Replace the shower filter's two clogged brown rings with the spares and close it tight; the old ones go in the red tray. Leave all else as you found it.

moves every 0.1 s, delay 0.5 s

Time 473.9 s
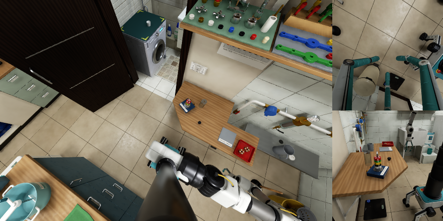C569 R635819203500600500414500552059t500464699i531518700m469518700e628660179

hold
R497500501
R497502501e501506502
R497507501e501510502
R497511501e500515501
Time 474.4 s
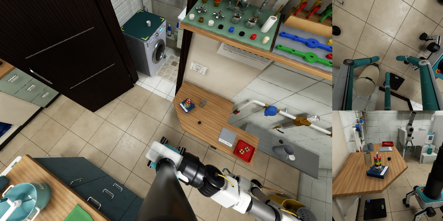C569 R634819204500600500414500552059t500464699i531518700m469518700e628660179

R497515501e501519501
R497519501e501523502
R496524501e502527503
R497528501e502531504
R497532501e502534505
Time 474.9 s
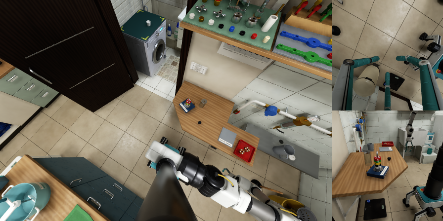C569 R634819203500600500414500552059t500464699i531518700m469518700e628660179

R497531501e502534504
R497530501e502533504
R497529501e502532504
R497528500e502531504
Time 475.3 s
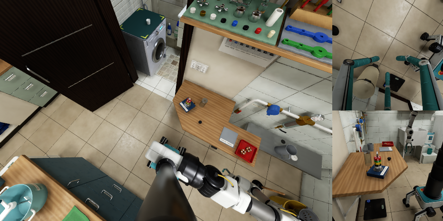C569 R634820203500600500414500552059t500464699i531518700m469518700e628659178

R497526500e502529503
R497526500499500501500e502529503
R497526501e502530503
R496528501e502531504
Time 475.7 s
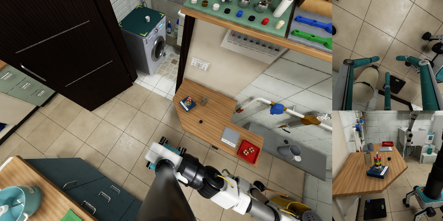C569 R633820201500600500414500552059t500464699i531518700m469518700e627660178

R497529501e502531505
R497528501e503530505
R497526500e503529505
R497525500e503528505
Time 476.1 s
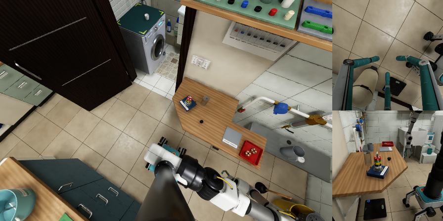C569 R632821198500600500414500552059t500464699i531518700m469518700e626660176

R497525500e503527505
R496525501e503528506
R497524501e503526506
R497522501e503525506
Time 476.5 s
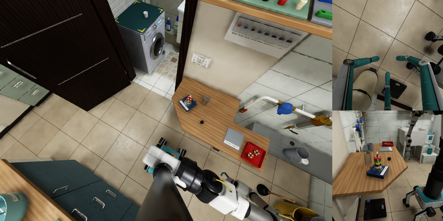C569 R629821194499600499414500552059t500464699i531518700m469518700e625660173

R497521501e503523506
R496520500e503523506
R496520501e504523506
R496520501e504522506
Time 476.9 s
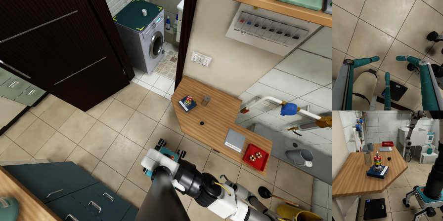C569 R626821189499600499414500552059t500464699i531518700m469518700e623660169

R497520501e503523506
R497521501e504524507
R497519501e504523507
R496517501e504521507
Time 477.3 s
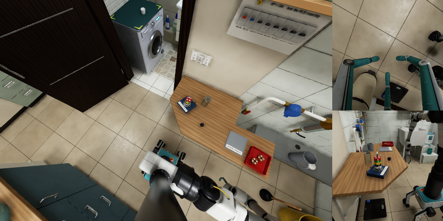C569 R624821183499600499414500552059t500464699i531518700m469518700e620660165

R496515501e504519507
R496513501e504517506
R496514501e505518507
R496513501e505516507
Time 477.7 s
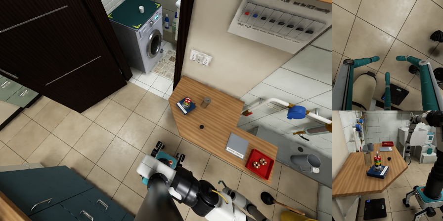C569 R620821177499600499414500552059t500464699i531518700m469518700e618659160

R496513501e505516508
R496511502e505514508
R497517502e506520510
R497522502e507525512
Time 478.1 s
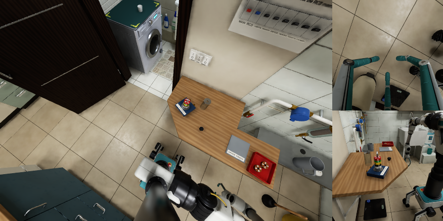C569 R617821171499600499414500552059t500464699i531518700m469518700e616659156

R497528502e508530514
R497529502e508531514
R496530502e508533514
R495530501499500500500e508533514
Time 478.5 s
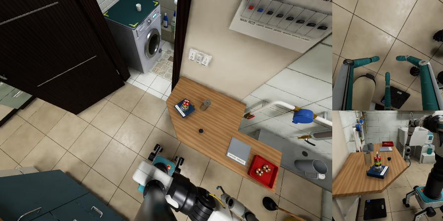C569 R614820166499600499414500552059t500464699i531518700m469518700e614658153

R494530499e508533514
R492530493497500501500e508534514
R490529489496500502500e508533514
R488528486495500502500e508532514
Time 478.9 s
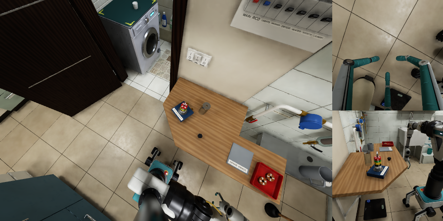C569 R607817153499600499414500552059t500464699i531518700m469518700e609654144

R488524486495500503500e508530514
R488521488495500502500e507526513
R490516490496500502500e506522511
R492512493497500501500e504518508
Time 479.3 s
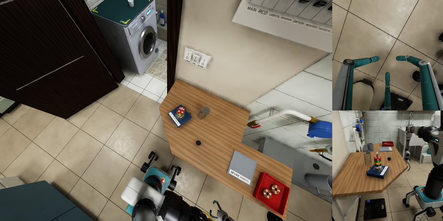C569 R599815138498600497414500552059t500464699i531518700m469518700e604651134

R493507496e502513505
hold
hold
hold
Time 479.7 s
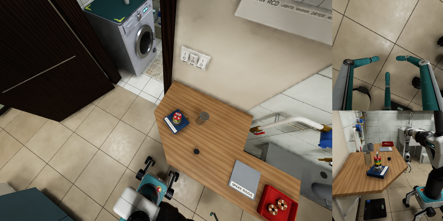C569 R588810118495600492414500552059t500464699i531518700m469518700e599647124

hold
R496503500499500500500e501507502
R495510499e502515504
R489517488496500502500e502524505
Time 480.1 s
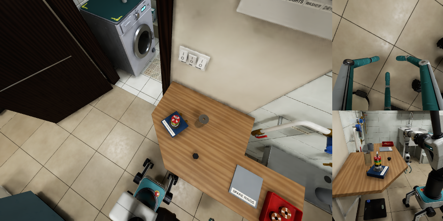C569 R584808111495599490414501552059t500464699i531518700m469518700e597646121

R483516477494500503500e502525504
R481511472494500503500e502520503
R482504473495500502500e502514503
R482502473495500502500e502512503
R483500474495500503500e502511503
R484500476495500503500e502511503
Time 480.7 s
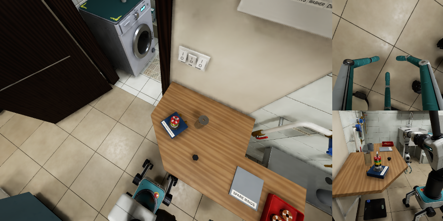C569 R582808108494599489414501552059t500464699i531518700m469518700e596646119

R485500479495500502500e502511503
R486501482496500502500e502511503
R489501488e502511503
R494504496e502511503
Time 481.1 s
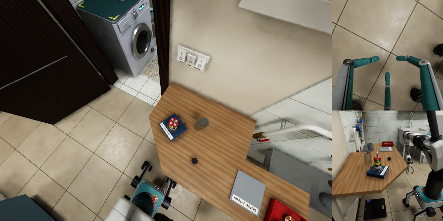C569 R575807094491598483414501552059t500464699i531518700m469518700e594647116

R500507508501500499500e502511504
R514516533506500497500e503513505
R533524569513500493500e504514507
R533521569513500493500e504512506
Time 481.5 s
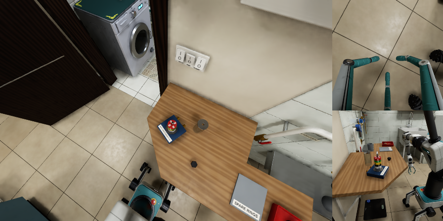C569 R569803082488597477414502552059t500464699i531518700m469518700e593645113

R523512550e503508505
Re489501482
R500499508502500499500e488500480
Re501504500
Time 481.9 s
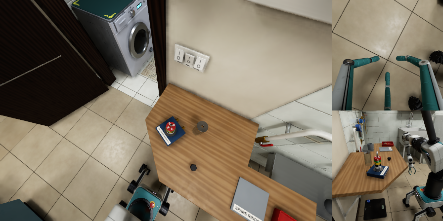C569 R567802079488597478414502552059t500464699i531518700m469518700e591644111

Re487500479
R496499501
hold
hold
